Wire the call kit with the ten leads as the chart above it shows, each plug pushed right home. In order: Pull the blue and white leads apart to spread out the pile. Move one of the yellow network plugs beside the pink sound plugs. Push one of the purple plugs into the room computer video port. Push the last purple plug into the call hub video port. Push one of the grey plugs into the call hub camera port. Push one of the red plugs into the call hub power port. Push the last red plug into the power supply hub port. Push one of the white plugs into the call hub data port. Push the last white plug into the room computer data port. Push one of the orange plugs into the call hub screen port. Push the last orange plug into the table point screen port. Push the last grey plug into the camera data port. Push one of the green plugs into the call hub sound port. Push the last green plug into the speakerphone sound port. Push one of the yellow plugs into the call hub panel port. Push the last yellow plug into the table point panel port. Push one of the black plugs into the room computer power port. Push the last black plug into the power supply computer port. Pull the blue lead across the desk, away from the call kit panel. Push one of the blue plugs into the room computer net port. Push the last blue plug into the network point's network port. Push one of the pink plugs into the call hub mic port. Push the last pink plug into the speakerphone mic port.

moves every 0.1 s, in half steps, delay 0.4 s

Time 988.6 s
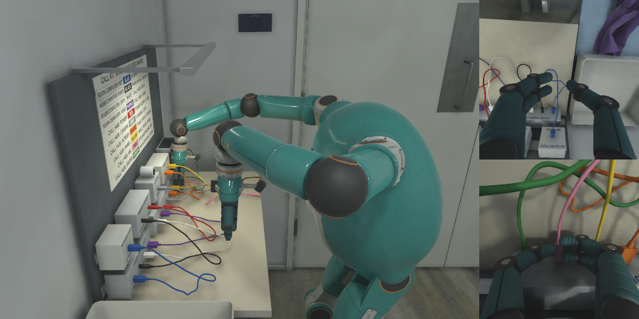C522 R436662589495600500505500400003t500489631i512508632m488510632e508586608 L490620438497600500500500400021t500520645i512482646m488482647e533561377

R504502500e508490512
R506504500
Rt500521483i500482488
R504502500
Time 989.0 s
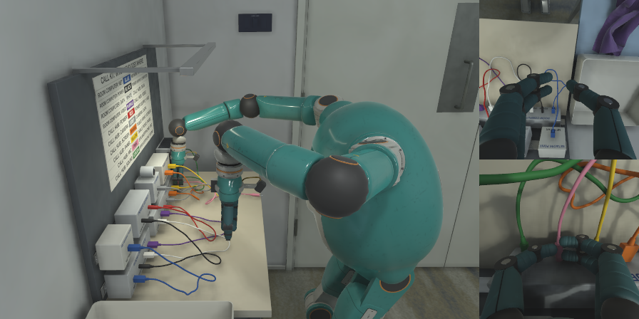C522 R435662589495600500505501400003t500489631i512508631m488510632e507587607 L490620438497600500500500400021t500520645i512482646m488482647e533561377

Rt500522482i500481487m500479486
Ri500482487m500480486
Rt500516487i500487491m500485490
Rt500505494i500498496m500496495
